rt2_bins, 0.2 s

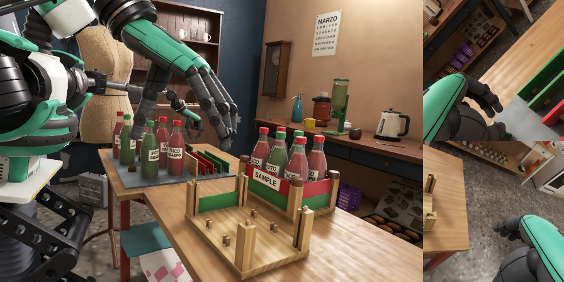R 355 -422 300, 0 1 -100, 94 -35 -1, 96, tips 15 -12 123, 21 106 124, 4 106 125, -13 107 122, -28 104 102. L 554 502 114, 3 0 -100, -100 -2 -3, 13, tips 15 -33 124, 23 -61 125, 6 -61 125, -10 -40 66, -22 -39 59. Base. Camera 305 -769 368, 25 95 -21, 97 -25 6

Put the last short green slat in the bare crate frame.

0 128 128 128 128 128 128 0 128 128 128 128 128 128 128 128 128 128 128 128 128 128 128 122 164 128 127 128 149 220 128 128 128 128 128 128 128 128 128 128 128 128 128 128 128 128 128 128
